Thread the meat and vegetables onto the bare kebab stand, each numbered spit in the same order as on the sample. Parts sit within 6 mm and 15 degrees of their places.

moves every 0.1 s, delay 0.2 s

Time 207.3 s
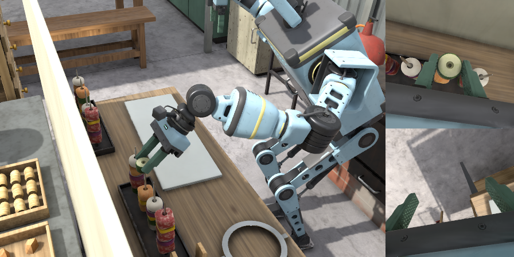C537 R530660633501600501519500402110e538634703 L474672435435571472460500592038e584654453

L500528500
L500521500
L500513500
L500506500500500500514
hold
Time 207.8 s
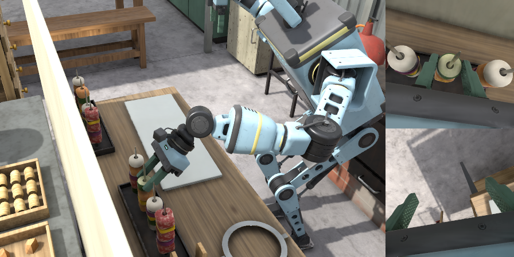C537 R530660633501600501519500402110e538634703 L474688435435571472460500592038e586660451

hold
hold
hold
hold
L505497502
L512492505
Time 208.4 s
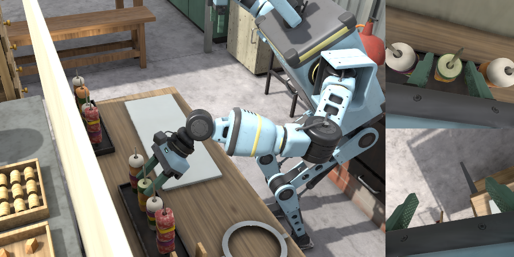C537 R530660633501600501519500402110e538634703 L474688435435571472460500592052e586661451

L522484510
L529480517
L529485530500501499500e523493492
L523494541500502499497e516495495
L514505549500503499500e506499498
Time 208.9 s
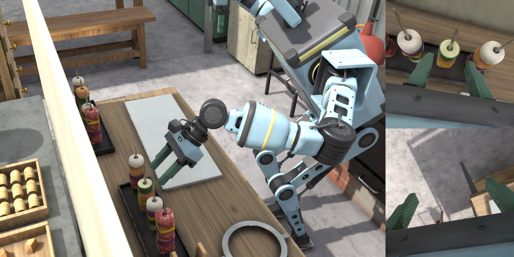C537 R530660633501600501519500402110e538634703 L486681443435571472461500592052e596658447

L507512552500503500500
L504515553500503500500
L503515553501503500500
L503516553501503499500
L503515553500503499500e479502508
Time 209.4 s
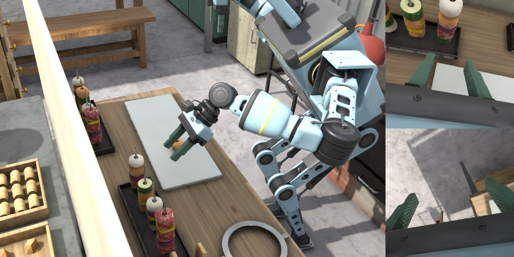C537 R530660633501600501519501402110e538635703 L490687470433571475465500594049e594660448

L503515553500503500500e478501509
L504516552500503500500e476503511
L504520546500503500500e476507512
L502523538e480509510
L501521523
